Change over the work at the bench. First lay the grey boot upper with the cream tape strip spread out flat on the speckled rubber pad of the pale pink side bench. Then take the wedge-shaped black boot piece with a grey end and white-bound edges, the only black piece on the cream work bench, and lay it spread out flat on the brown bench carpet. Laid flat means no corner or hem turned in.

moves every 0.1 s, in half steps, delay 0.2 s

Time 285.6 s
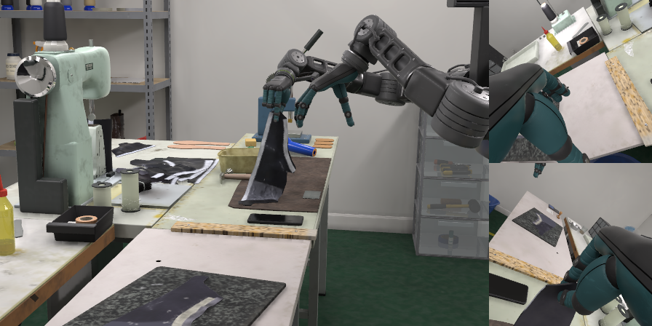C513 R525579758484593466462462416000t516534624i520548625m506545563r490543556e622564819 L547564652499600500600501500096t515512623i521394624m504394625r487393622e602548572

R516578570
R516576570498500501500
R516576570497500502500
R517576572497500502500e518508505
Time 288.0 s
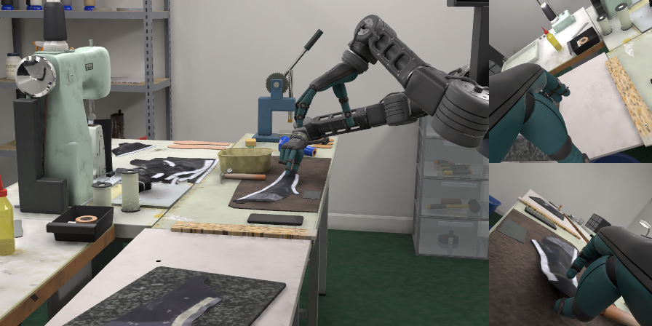C513 R540633819479586454464450422024t516521624i515578627m506543571r490540563e628580818 L547563652499600500600501500096t515512623i521394624m504394625r487393622e602548571

R523484533502500499500t499483499
R521470522505508497500t500487499
R518452505510516494500t500498500
R519436488515522490500t500506501
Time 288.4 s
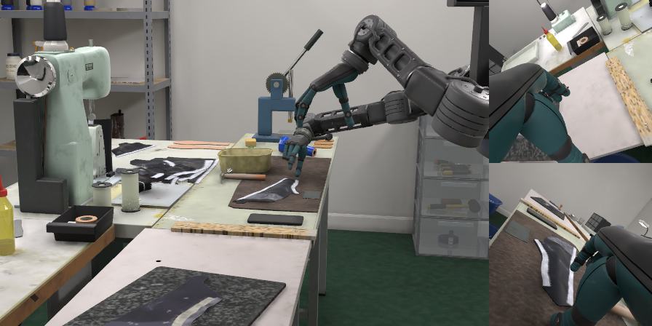C513 R544630825479587455463451421046t515504623i515585625m506544574r490540566e628579819 L547564652499600500600501500096t515512623i521394624m504394625r487393622e602548571

R518422477516526488500t500507501
R521414470517528486500t500505501
R519412467517528486500
R517418468517526489500
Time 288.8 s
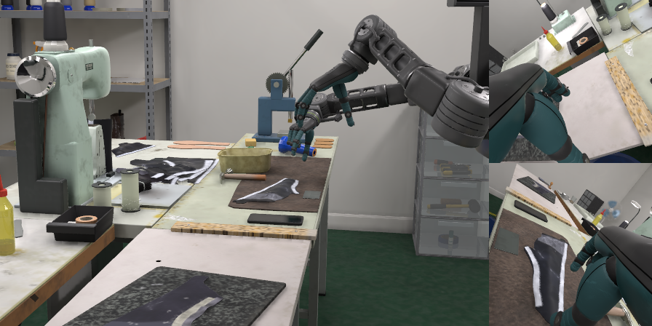C513 R548615823481593470446464424042t515507624i515585625m506544574r490540566e647565828 L547564652500600500600500500096t515512623i521394624m504394625r487393622e602548571

R517426470513522491500t500501500
R514438477511518491500
R508452483507514493500
R505470490505508497500
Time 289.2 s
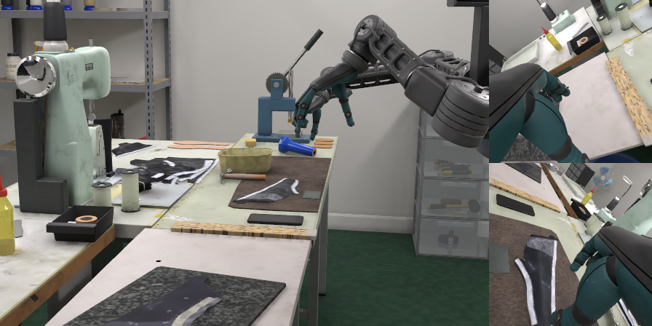C513 R552599816485598485430479432040t515509625i515585625m506544574r490540566e660547831 L547564652500600500600500500096t515512623i521394624m504394625r487393622e602548571

R502488496502504499500
hold
hold
hold
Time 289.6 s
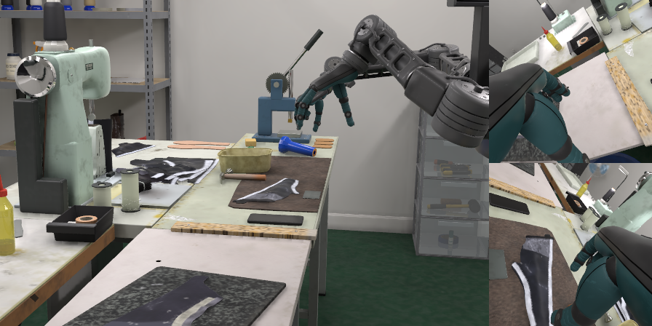C513 R553593815487599489425483436040t515510625i515585625m506544574r490540566e664542830 L547564652499600500600501500096t515512623i521394624m504394625r487393622e602548571

hold
hold
hold
hold
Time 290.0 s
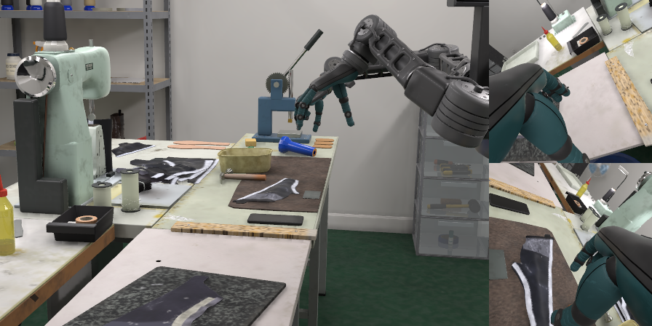C513 R553593815487599489425483436040t515510625i515585625m506544574r490540566e664542830 L547564652499600500600501500096t515512623i521394624m504394625r487393622e602548571

hold
hold
hold
hold
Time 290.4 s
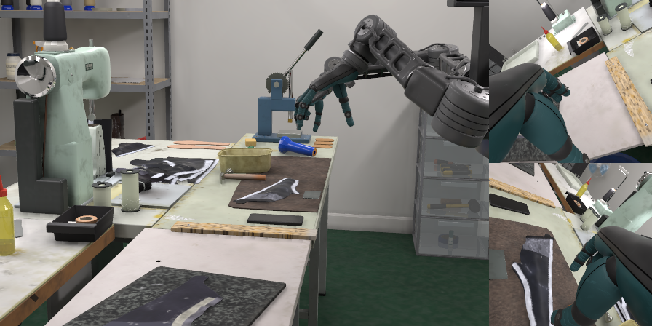C513 R553593815487599489425483436040t515510625i515585625m506544574r490540566e664542830 L547564652499600500600501500096t515512623i521394624m504394625r487393622e602548571

done
